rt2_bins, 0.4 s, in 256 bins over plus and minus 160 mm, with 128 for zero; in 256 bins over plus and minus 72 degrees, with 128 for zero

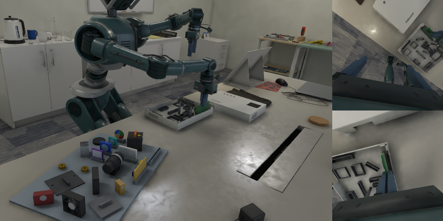R 535 3 74, 0 1 -100, 90 -43 0, 3. L 403 242 285, 0 0 -100, 0 -100 0, 110. Base. Camera 681 -1291 578, -23 89 -40, 96 28 7

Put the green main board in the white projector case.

0 128 128 120 128 128 128 251 128 128 128 128 128 128 0 128 128 128
